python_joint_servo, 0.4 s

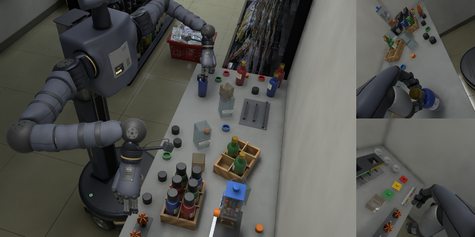R joints 104 72 -97 105 59 -101 97, 510 -475 1091, 0 0 -100, 35 -94 0, 38, tips 15 20 125, 23 74 125, 6 74 125, -10 40 66, -22 39 60. L joints 113 108 -127 119 107 -57 -57, 334 389 934, 0 0 -100, -50 87 0, 18, tips 15 -29 124, 24 -63 125, 6 -62 125, -9 -40 58, -21 -40 53. Torso joints 729. Base. Camera 848 -854 1927, -33 63 -70, 87 48 2
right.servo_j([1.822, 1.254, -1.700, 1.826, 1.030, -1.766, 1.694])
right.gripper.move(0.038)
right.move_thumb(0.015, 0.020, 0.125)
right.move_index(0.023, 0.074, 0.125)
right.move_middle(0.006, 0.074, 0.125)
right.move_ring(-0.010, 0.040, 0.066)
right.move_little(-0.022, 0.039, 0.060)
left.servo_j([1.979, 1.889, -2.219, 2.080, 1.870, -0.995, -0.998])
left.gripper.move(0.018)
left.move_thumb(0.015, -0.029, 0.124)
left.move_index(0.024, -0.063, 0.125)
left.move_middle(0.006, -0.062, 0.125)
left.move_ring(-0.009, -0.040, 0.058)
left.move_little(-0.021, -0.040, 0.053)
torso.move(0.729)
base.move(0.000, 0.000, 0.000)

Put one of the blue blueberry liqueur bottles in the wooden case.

right.servo_j([1.822, 1.256, -1.701, 1.826, 1.030, -1.765, 1.693])
right.move_little(-0.021, 0.039, 0.060)
left.servo_j([1.982, 1.897, -2.115, 2.114, 1.885, -1.077, -0.933])
left.gripper.move(0.004)
left.move_thumb(0.017, -0.045, 0.119)
left.move_index(0.022, -0.054, 0.122)
left.move_middle(0.006, -0.054, 0.122)
left.move_ring(-0.010, -0.041, 0.057)
left.move_little(-0.021, -0.041, 0.051)
